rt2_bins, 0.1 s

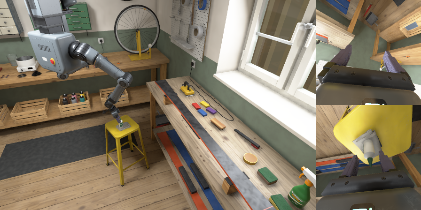R 209 -314 762, 22 -19 -96, 66 75 0, 60. L 504 -11 1134, 61 -22 -76, 25 96 -7, 94. Base. Camera -834 -1342 1877, 72 41 -56, 50 -87 0

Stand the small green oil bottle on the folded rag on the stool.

0 127 129 141 128 128 128 92 128 128 128 128 128 128 0 128 128 128
